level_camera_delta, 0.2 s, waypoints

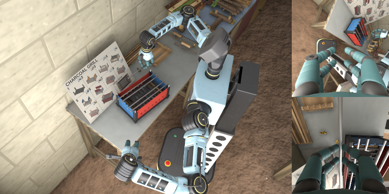R 34 1199 1054, -1 100 1, 72 1 -70, 2, tips 19 -9 130, 19 9 130, -19 9 130, -19 -9 130. L -28 1057 437, 7 77 64, 9 -64 76, 20, tips 19 18 131, 19 -18 131, -19 -18 131, -19 18 131. Base. Camera 2157, 2 83 56, 100 -3 0

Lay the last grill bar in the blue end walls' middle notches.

R491484425499503500498t500512494i500482491m500481490r500519490 L500500500500500500501i500500500m500500500r500500500 B500500500
